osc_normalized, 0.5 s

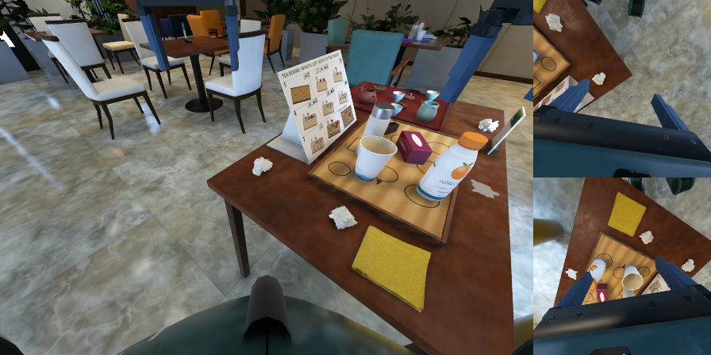R 385 -308 1082, 0 0 -100, 0 100 0, 110. L 492 116 1094, 0 0 -100, 0 100 0, 110. Base. Head 0 43. Camera 112 1 1178, 73 0 -68, 0 -100 0

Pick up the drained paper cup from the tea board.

[0.000, 0.000, 0.000, 0.000, 0.000, 0.000, -1.00, 0.000, 0.000, 0.000, 0.000, 0.000, 0.000, -1.00, 0.459, 0.143, -0.187, 0.000, 0.000]
